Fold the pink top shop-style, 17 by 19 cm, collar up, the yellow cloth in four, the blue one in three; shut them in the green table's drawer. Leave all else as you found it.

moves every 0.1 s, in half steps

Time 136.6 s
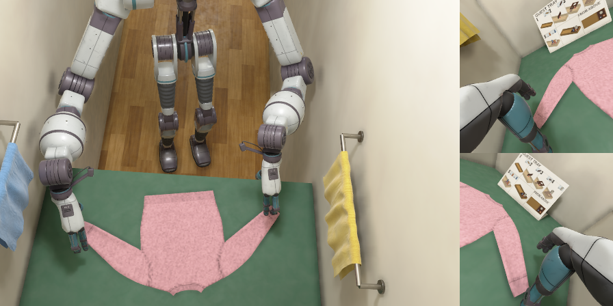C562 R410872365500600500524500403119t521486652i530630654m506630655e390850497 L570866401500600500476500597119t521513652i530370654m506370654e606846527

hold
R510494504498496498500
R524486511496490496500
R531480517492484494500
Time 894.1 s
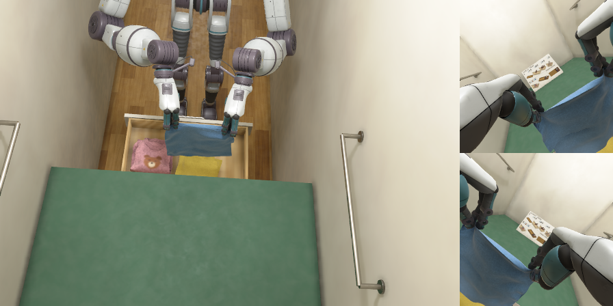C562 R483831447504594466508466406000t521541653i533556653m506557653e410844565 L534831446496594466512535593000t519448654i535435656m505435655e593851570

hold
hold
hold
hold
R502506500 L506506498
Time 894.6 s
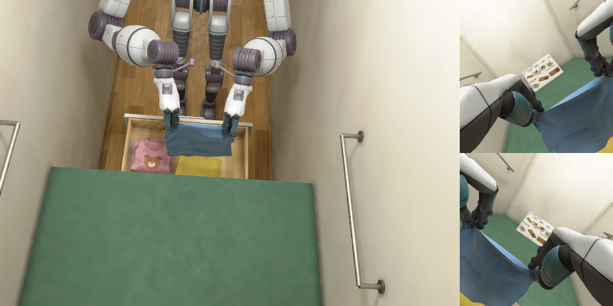C562 R483831447503594466508466406000t521541653i533556653m506557653e410844565 L534831446496594466512535593000t519448654i535435656m505435655e593851570

R506512498 L508514498
R506516498 L510518500
R506516498 L510516500
R508518500 L510516498
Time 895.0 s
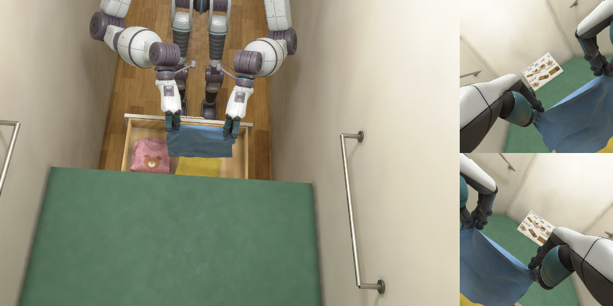C562 R484834447503594466508466406000t521541653i533556653m506557653e411845566 L536834446496594466512535593000t519448654i535435656m505435655e594852572

R508520500502500500500 L510518498502502500500
R508520498 L510520498
R508520498 L512522498
R510524498 L512524500502500500500
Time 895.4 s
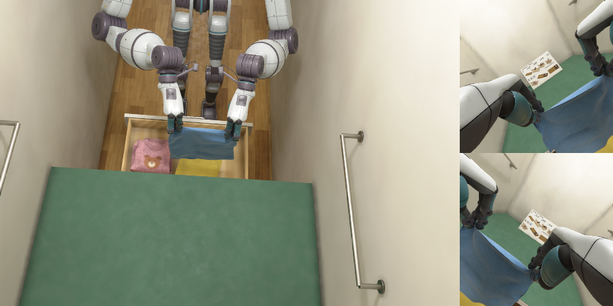C562 R486838447503594467508467406000t521541653i533556653m506557653e413846567 L538839446495594467512533593000t519448654i535435656m505435655e596852574

R510524498502500500500 L510522500
R508526500 L510524500502500498500
R508528500504500502500 L512528500
R510532500 L512530500502500500500
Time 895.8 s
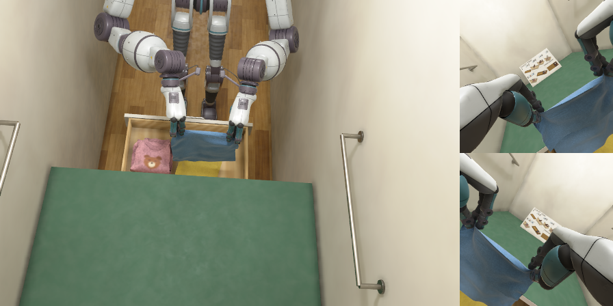C562 R488843448503595468508468406000t521541653i533556653m506557653e415848568 L540843446496595468513532594000t519448654i535435656m505435655e597853576

R510530498502500500500 L512530500504500500500
R510534500504500500500 L512532500
R510532500504498500500 L512534500504500500500
R510536502504498500500 L512536502506500498500
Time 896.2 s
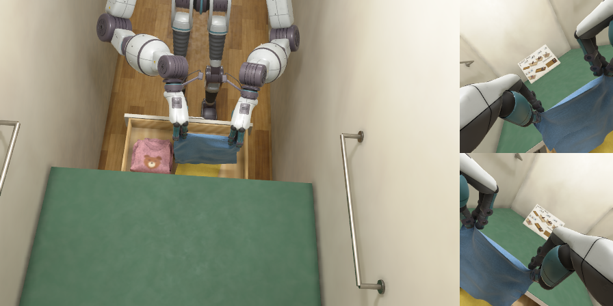C562 R491850448503596471508471405000t521541653i533556653m506557653e417849570 L542850447496595470512530595000t519448654i535435656m505435655e598854579

R508538504506500502500e502504504 L512536504
R508540512506500502500 L510538512506502498500
R507540520506500500500 L509540520508500498500
R507536526508500500500 L509534526506500500500
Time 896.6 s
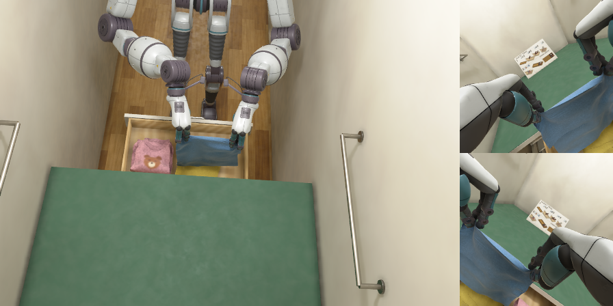C562 R493859451502597475508475404000t521541653i533556653m506557653e418851572 L544859449497597476513525596000t519448654i535435656m505435655e599855582

R503526530508500500500 L505528532506500500500
R500520538506500500500 L502520538506500498500
R500518544506500500500 L502514542506500498500
R500514546506498502500 L502514546506500498500
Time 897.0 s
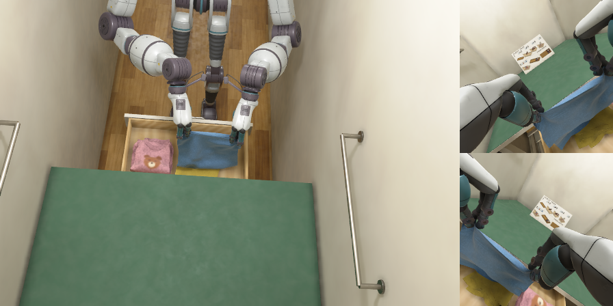C562 R493864459502598480508480402000t521541653i533556653m506557653e417854577 L545864458497598480513521597000t519448654i535435656m505435655e601857588

R500512548506498502500 L504512548506500498500
R500514546506500500500 L504514548506500498500
R500516544506500500500e487506523 L502514546506500500500
R500516544506500500500 L502516544506500500500
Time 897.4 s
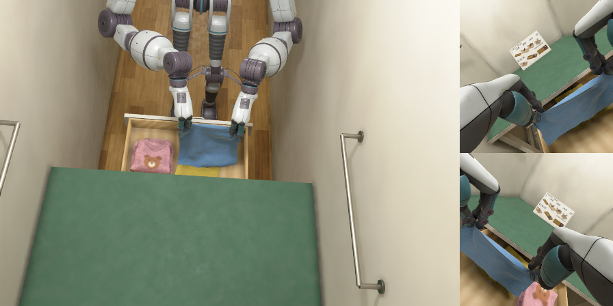C562 R494867469502599483509483402000t521541653i533556653m506557653e415856582 L545867468498599483513517598000t519448654i535435656m505435655e603858595

R498516542506500500500 L502514540506500498500
R498520538508500502500 L503518536506500498500
R499520532508500502500 L503520532506500498500
R501526526 L503526528508500498500
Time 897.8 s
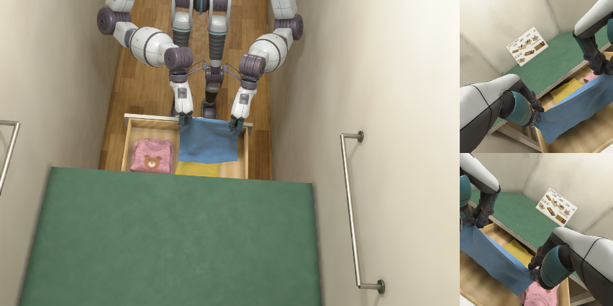C562 R494870478501599488508488401000t521541653i533556653m506557653e414857587 L545871476498599487513513598000t519448654i535434656m505435655e605859601

R501530522506498500500 L503528522
R499530520506498500500 L501530520506500500500
R499530518506500500500 L501530520506500498500
R499530518506500500500 L501528516506502498500
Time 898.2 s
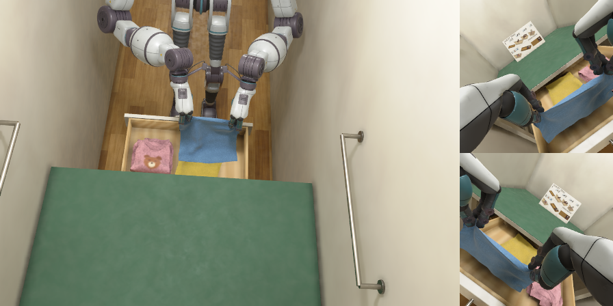C562 R494877482501600492509492401000t521541653i533556653m506557653e413859591 L545877481499600492513508599000t519448654i535435656m505435655e605860605

R499528516506500502500 L503526516
R499524514 L503524514504500500500
R500524512504498500500 L501524514504500498500
R498522512504498500500 L502520512504500498500
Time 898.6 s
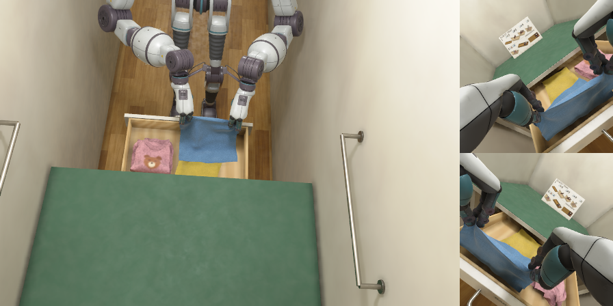C562 R494882486500600495509495401000t521541652i533556653m506557653e413859594 L545882485499600495514505599000t519448654i535434656m505435655e606860608

R498520512504500500500 L502518512504500500500
R500518510504500500500e494500504 L502518510504500500500
R500518508 L502518510
R498516508502500500500 L502518510502500498500
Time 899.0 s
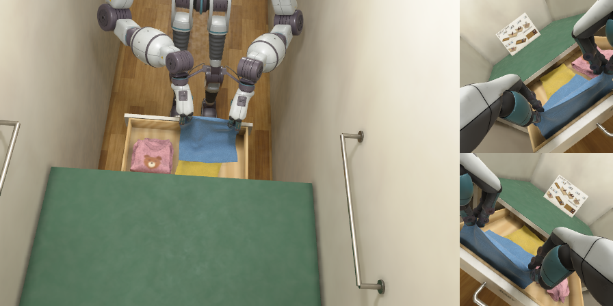C562 R494886488500600498509498400000t521541652i533556653m506557653e413860596 L545886487499600498514503599000t519448654i535434656m505435655e606861610

R498514508504500500500 L502516508502500498500
R500514508 L502514508504500500500
R500514508 L502512508
R500510504 L502508504
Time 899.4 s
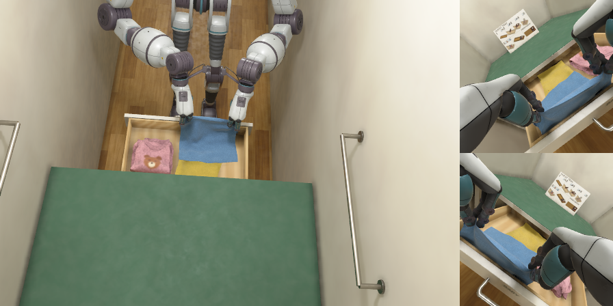C562 R494889490500600499509499400000t521541652i533556653m506557653e413860597 L545889489500600500513500599000t519448654i535434656m505435655e606861612

hold
hold
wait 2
R498496500 L502494500
R498488500 L502488502
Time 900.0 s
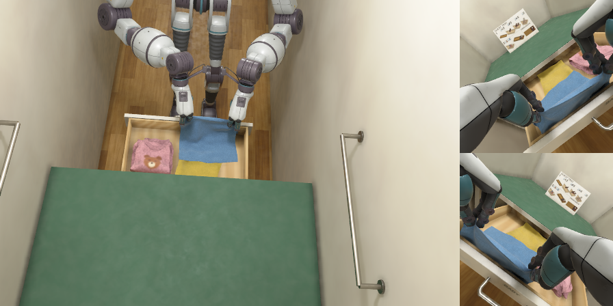C562 R494889490500600499509499400000t521541652i533556653m506557653e413860597 L545890489500600500513500599000t519448654i535434656m505435655e606861612

R498482498 L502480502
R498478496 L502476502
R498474496 L502474502
R498472496 L500472502
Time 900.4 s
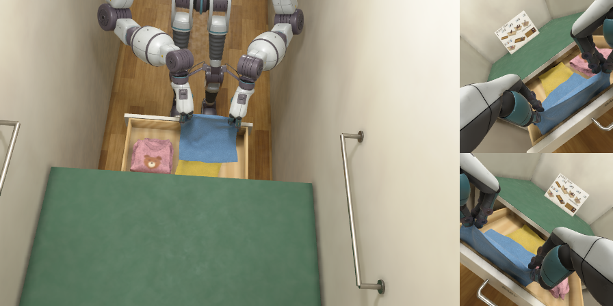C562 R494885490500600499509499400000t521541652i533556653m506557653e413860596 L546886490500600500513500599000t519448654i535434656m505435655e606861611

R498472496 L500472504
R498474496 L502474504
R498480498 L502480502
R500488498 L500486502
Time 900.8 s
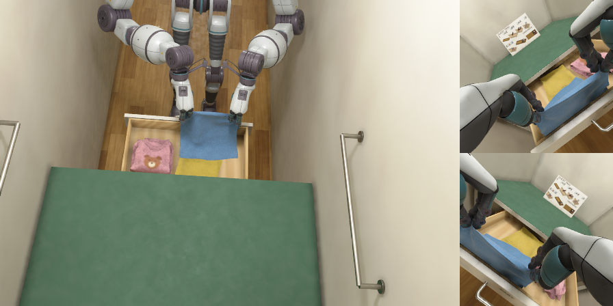C562 R494879490500600499509499400000t521541652i533556653m506557653e413859594 L545879491500600499513501599000t519448654i535434656m505435655e607860610

R500498496 L500498500
R498508498 L502508498
R498516498 L502516498
R498522498 L500520500
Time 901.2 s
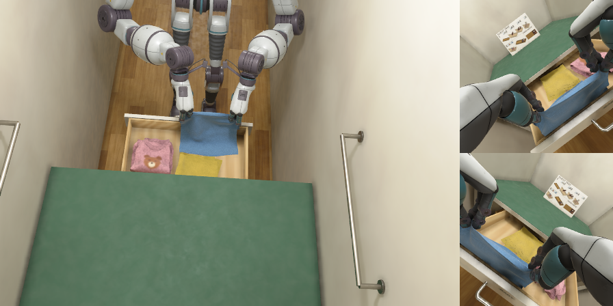C562 R494880489500600499509499400000t521541652i533556653m506557653e413859594 L546881491500600500513500599000t519448654i535434656m505435655e607860610

R500526498 L500524500
R498528498 L500528500
R498526498 L500528498
R498524498 L500524498
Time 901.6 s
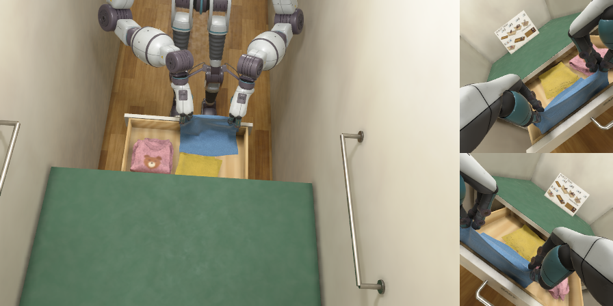C562 R494885489500600499509499400000t521541652i533556653m506557653e413860596 L545886491500600500513500599000t519448654i535434656m505435655e606861612

R500520498e496498498 L500518498
R500514498e494496496 L502514500
R498508498e498498498 L502508500
hold
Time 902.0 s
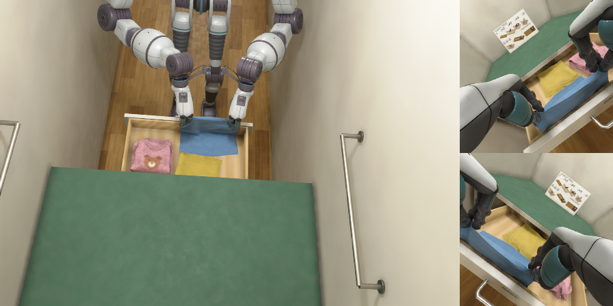C562 R494889489500600499509499400000t521541652i533556653m506557653e413860596 L545889490500600500513500599000t519448654i535434656m505435655e606861613

hold
hold
R498502494 L500504494
R498506488 L500506490
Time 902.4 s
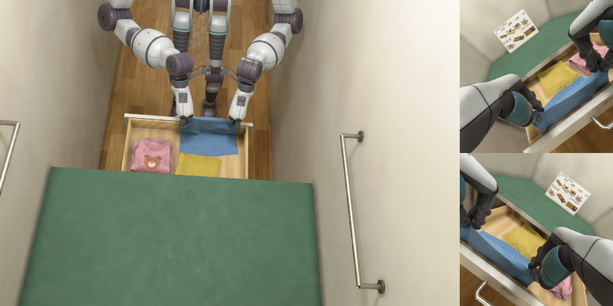C562 R494889488500600499509499400000t521541652i533556653m506557653e413860596 L545890490500600500513500599000t519448654i535434656m505435655e606861612

R499508486 L501508486498500500500
R499508486 L501508484
R499508484498500500500 L501508484498500500500
R499510482496500500500 L501510482
